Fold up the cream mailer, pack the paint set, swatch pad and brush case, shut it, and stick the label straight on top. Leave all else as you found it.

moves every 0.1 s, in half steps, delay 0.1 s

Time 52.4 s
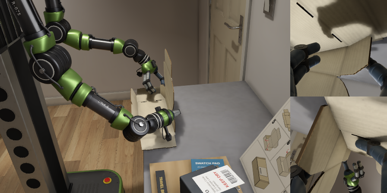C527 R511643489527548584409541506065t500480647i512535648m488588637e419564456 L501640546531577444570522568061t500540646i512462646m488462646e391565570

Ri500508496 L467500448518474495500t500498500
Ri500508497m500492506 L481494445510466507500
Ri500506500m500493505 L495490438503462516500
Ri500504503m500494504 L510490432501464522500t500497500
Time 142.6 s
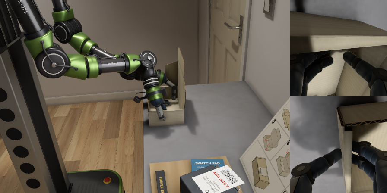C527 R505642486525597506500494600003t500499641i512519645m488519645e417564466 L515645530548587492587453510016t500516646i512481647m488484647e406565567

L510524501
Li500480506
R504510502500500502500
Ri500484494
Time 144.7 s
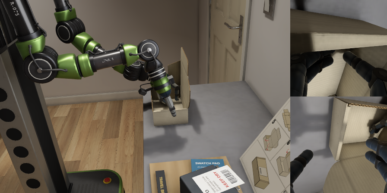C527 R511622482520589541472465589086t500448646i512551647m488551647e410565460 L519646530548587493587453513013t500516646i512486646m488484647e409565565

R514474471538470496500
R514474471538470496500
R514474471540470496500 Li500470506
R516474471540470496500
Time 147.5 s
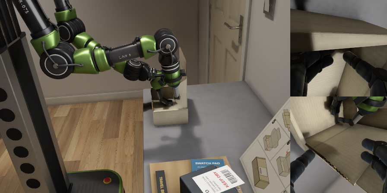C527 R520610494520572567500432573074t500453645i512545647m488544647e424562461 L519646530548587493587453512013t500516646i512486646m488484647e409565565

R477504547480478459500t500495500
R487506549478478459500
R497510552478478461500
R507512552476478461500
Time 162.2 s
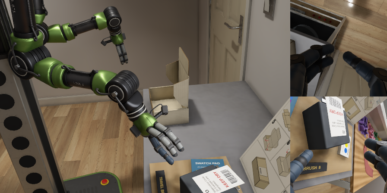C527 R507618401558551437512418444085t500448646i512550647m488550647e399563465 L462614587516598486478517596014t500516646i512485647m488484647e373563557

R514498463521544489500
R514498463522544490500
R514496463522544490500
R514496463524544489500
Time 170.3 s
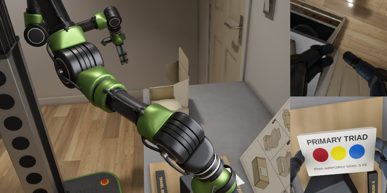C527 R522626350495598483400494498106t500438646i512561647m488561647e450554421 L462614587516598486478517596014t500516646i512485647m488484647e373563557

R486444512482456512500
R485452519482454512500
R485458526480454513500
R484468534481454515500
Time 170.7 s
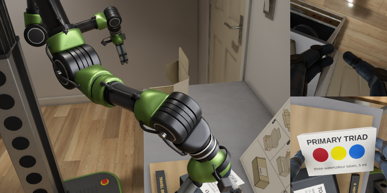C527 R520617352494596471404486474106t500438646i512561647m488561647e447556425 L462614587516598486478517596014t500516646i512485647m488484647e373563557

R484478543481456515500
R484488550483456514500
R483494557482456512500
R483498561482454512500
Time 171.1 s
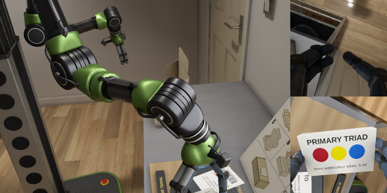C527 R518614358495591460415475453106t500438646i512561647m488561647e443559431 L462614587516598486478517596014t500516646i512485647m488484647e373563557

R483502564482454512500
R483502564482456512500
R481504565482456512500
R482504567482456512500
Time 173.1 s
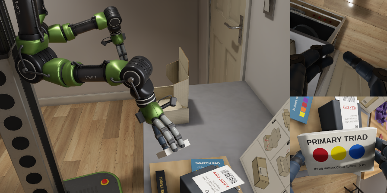C527 R506617410543569443523430432106t500438646i512561647m488561647e406564460 L462614587516598486478517596014t500516646i512485647m488484647e373563557

R482502562485454510500
R480504563485454510500
R483502564486454512500
R481504565485454515500
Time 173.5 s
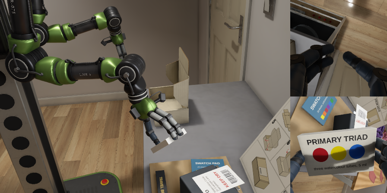C527 R504618420553568450543427447106t500438646i512561647m488561647e399563460 L462614587516598486478517596014t500516646i512485647m488484647e373563557

R483504564485456519500
R483504566486456521500
R483504566485456519500
R483504564488454516500
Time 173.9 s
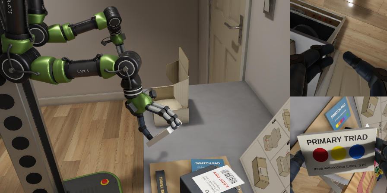C527 R501618431558570458562429467106t500438646i512561647m488561647e394562458 L462614587516598486478517596014t500516646i512485647m488484647e373563557

R482504562488454511500
R482504562490452507500
R482502562491452505500
R483502564490452507500
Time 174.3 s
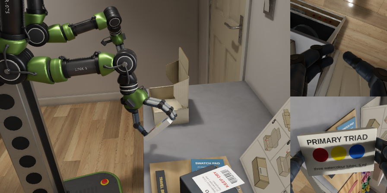C527 R499619442563571469572432489106t500438646i512561647m488561647e391561454 L462614587516598486478517596014t500516646i512485647m488484647e373563557

R483502566490452510500
R484504568488452511500
R483504566487454514500
R483504566487454514500
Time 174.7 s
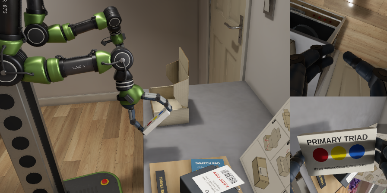C527 R496620453566573482575436513106t500438646i512561647m488561647e389560449 L461614587516598486478517596014t500516646i512485647m488484647e373563557

R486502567485454515500
R487502568485454515500
R488502570485454515500
R489502572486454517500
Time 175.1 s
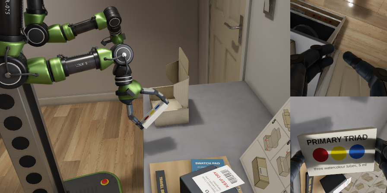C527 R494620464563577492574444537106t500438646i512561647m488561647e391560445 L461614587516598486478517596014t500516646i512485647m488484647e373563557

R492500573486454517500
R494500574486454517500
R494500574484454518500
R494500574485456519500
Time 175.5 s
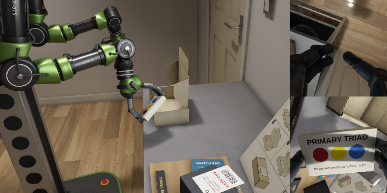C527 R493621476556583501566454560106t500438646i512561647m488561647e398562443 L462614587516598486478517596014t500516646i512485647m488484647e373563557

R495498575485456519500i500487502m500490502
R497498574485456519500
R500498575484454518500
R504500571485454515500
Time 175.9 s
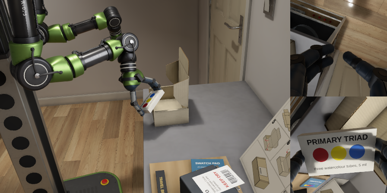C527 R492621488546588506553467578106t500438646i512561647m488562647e406564445 L462614587516598486478517596014t500516646i512485647m488484647e373563557

R512502568487452514500
R522502565487454514500
R532502562487454514500
R540504558484456516500
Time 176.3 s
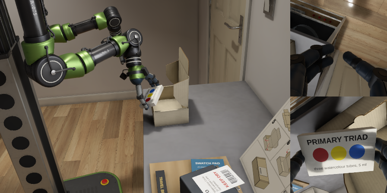C527 R494622499537593510533477592106t500438646i512561647m488562647e415565451 L462614587516598486478517596014t500516646i512485647m488484647e373563557

R548504556483456518500
R554504553480460522500
R556504554480460522500
R558504553479460520500
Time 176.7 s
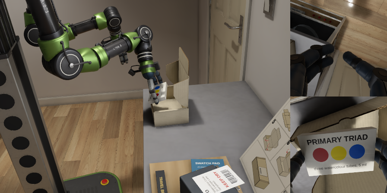C527 R502623509524597508511489599106t500438646i512561647m488562647e426565461 L462614587516598486478517596014t500516646i512485647m488484647e373563557

R548504542482466517500
R530500527490478510500
hold
R501498502
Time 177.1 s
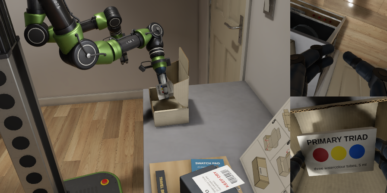C527 R509624515514599502495499600106t500438646i512561647m488562647e437562472 L462615587516598486478517596014t500516646i512485647m488484647e373563557

hold
hold
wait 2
R499500498
hold
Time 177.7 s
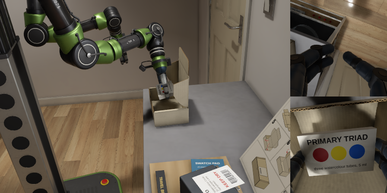C527 R510624515514599502494499600106t500438646i512561647m488562647e438562472 L462615587516598486478517596014t500516646i512485647m488484647e373563557

hold
R505526493498502505500
R509552488499502510500
R511574487499502514500
R507584492500500513500
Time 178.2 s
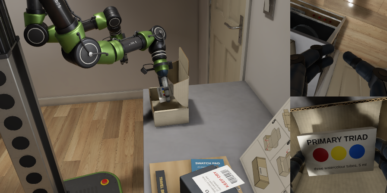C527 R510629514511599502495499600106t500438646i512561647m488562647e439561473 L461614587516598486478517596014t500516646i512485647m488484647e373563557

R504586495501500511500
R501584497500500509500
R499566498i500486502m500491501
R497548499
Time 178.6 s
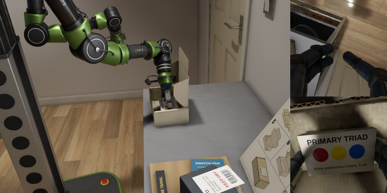C527 R511643513504600501495499600106t500438646i512561647m488562647e445559477 L462615587516598486478517596014t500516646i512485647m488484647e373563557

R496526497
hold
hold
hold
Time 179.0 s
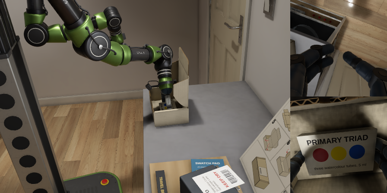C527 R511647513503600502495499600106t500438646i512561647m488562647e448557479 L462615587516598486478517596014t500516646i512485647m488484647e373563557

Rt500510502i500490502m500493501
Rt500503501i500496501m500498501
Rt500499500i500501500m500501500
Rt500498500i500502500m500502500
Rt500497500i500503500m500503500
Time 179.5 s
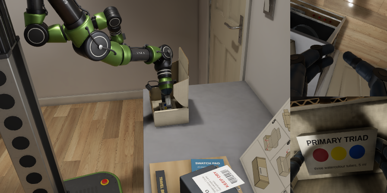C527 R511647513503600502495499600109t500437646i512563647m488563647e448557479 L462615587516598486478517596014t500516646i512485647m488484647e373563557

Rt500496500i500504500m500504500
Rt500492500i500507500m500507500
hold
hold
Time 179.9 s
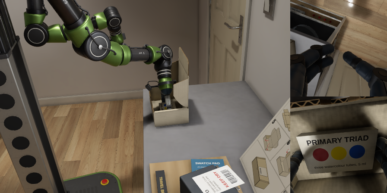C527 R511647513503600501495499600120t500431646i512568647m488568647e448558479 L462614587516598486478517596014t500516646i512485647m488484647e373563557

Ri500501500m500501500
R500494500
R498464501500500496500
R497432499501500493500
R496404497500500488500
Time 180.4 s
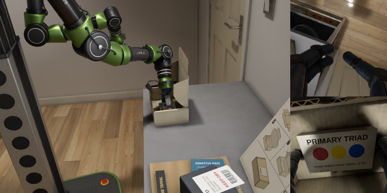C527 R511646513504600501495499600126t500427646i512572646m488572646e447558478 L462615587516598486478517596014t500516646i512485647m488484647e373563557

R492398493500500488500
R471412480
R448436462
R427454446501498497500
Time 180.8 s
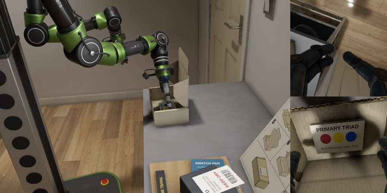C527 R510631513510599502495499600126t500427646i512572646m488572646e440561473 L461614587516598486478517596014t500516646i512485647m488484647e373563557

R419462439503498496500
R415466437504494495500
R418468437505496493500
R440478444509508488500
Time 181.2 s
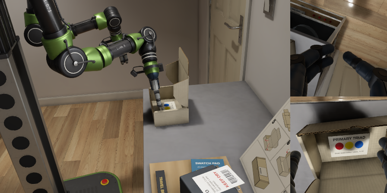C527 R499624504512599503494498600126t500427646i512572646m488572646e427565462 L462615587516598486478517596014t500516646i512485647m488484647e373563557

R467486452513522482500
R487494459515534478500
R495498462517540477500
R498500462517542477500
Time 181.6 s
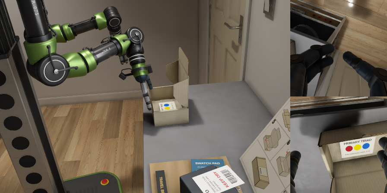C527 R491621496521597508501492600126t500427646i512572646m488572646e416565452 L461614587516598486478517596014t500516646i512485647m488484647e373563557

R497500461517542477500
R498500462516542475500
R496500463516542475500
R498500462516542475500
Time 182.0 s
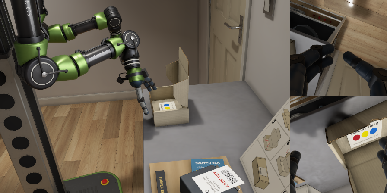C527 R492621490536593510523481595126t500427646i512572646m488572646e409564446 L462614587516598486478517596014t500516646i512485647m488484647e373563557

R498500462517540477500
R498500462517540477500
R497500465517540477500
R496500463516542475500
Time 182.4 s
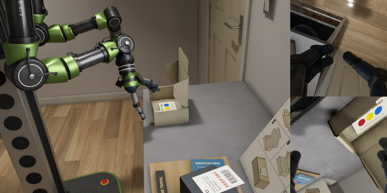C527 R492621484550586509540468586126t500427646i512572646m488572646e403563442 L462614587516598486478517596014t500516646i512485647m488484647e373563557

R499500464518542474500
R499500464516542475500
R499500464517542477500
R498500467517542477500
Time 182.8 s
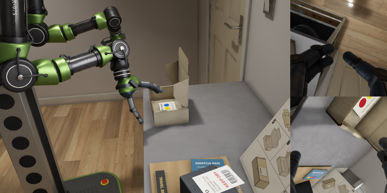C527 R492621478563578503553454571126t500427646i512572646m488572646e397561439 L462614587516598486478517596014t500516646i512485647m488484647e373563557

R498500467518542479500
R498500467516544480500
R500500466517544482500
R502500467517544482500
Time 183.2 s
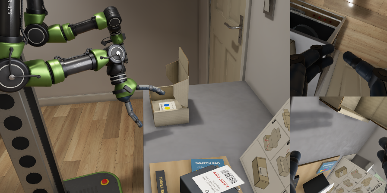C527 R492621473572570494562441552126t500427646i512572646m488572646e393560437 L462614587516598486478517596014t500516646i512485647m488484647e373563557

R504500470516542482500
R505500479511530487500
hold
hold
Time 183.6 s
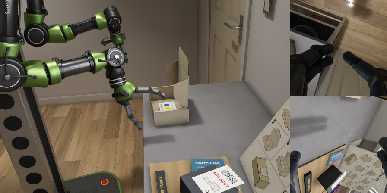C527 R493621468575563483565431531126t500427646i512572646m488572646e391559436 L461614587516598486478517596014t500516646i512485647m488484647e373563557

hold
hold
R502500492506514494500
R508500485512528489500
